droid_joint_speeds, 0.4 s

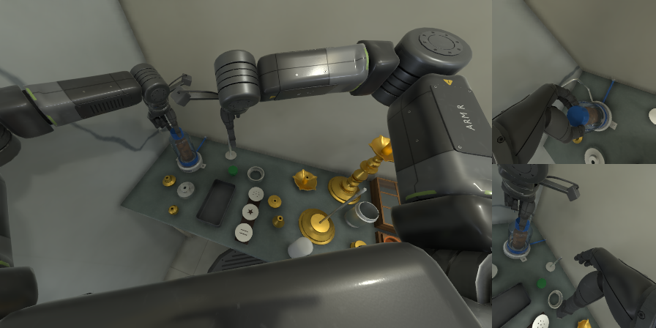R joints 102 24 -91 115 -116 90 -88, 433 -20 303, 0 0 -100, 100 0 0, 96, tips 15 -12 123, 21 106 124, 4 106 125, -13 107 122, -28 104 102. L joints 97 33 -105 85 73 -77 89, 558 186 205, -19 -14 -97, -82 -53 23, 37, tips 16 -19 124, 24 -71 126, 6 -71 125, -10 -43 56, -22 -42 51. Torso joints 382. Base. Head -8 55. Camera 67 -9 643, 57 -9 -82, -15 -99 0

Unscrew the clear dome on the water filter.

[0.00, 0.00, 0.00, -0.01, 0.00, 0.00, 0.00, 0.00, 0.000, 0.000, 0.000, 0.000, 0.000, 0.000, 0.000, 0.000, 0.000, 0.000, 0.000, 0.000, 0.000, 0.000, 0.000, -0.10, -0.36, 0.10, -0.53, 0.30, -0.76, 1.68, 0.77, -0.003, 0.001, 0.002, 0.000, 0.000, 0.000, 0.000, 0.000, 0.000, 0.000, 0.000, 0.000, 0.000, 0.000, 0.000, 0.002, 0.000, 0.000, 0.000, 0.00, 0.00]
